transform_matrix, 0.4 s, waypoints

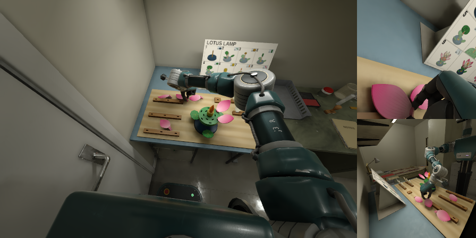R 641 13 47, -13 -10 -99, 87 -48 -6, 4, tips 15 32 124, 17 57 125, 6 44 64, -10 41 57, -22 41 52. Base. Head 7 58. Camera 124 6 619, 53 6 -85, 11 -99 0
matrix: 0.472 0.872 -0.128 0.641 0.869 -0.484 -0.098 0.013 -0.147 -0.065 -0.987 0.047; gripper: 0.004; thumb: 0.015 0.032 0.124; index: 0.017 0.057 0.125; middle: 0.006 0.044 0.064; ring: -0.010 0.041 0.057; little: -0.022 0.041 0.052
base: 0.000 0.000 0.000
head: 0.114 1.008

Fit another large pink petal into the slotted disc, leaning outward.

matrix: 0.440 0.883 -0.162 0.639 0.882 -0.459 -0.106 0.007 -0.168 -0.096 -0.981 0.144; gripper: 0.000; thumb: 0.018 0.048 0.119; index: 0.019 0.042 0.119; middle: 0.006 0.045 0.063; ring: -0.010 0.042 0.056; little: -0.022 0.042 0.051
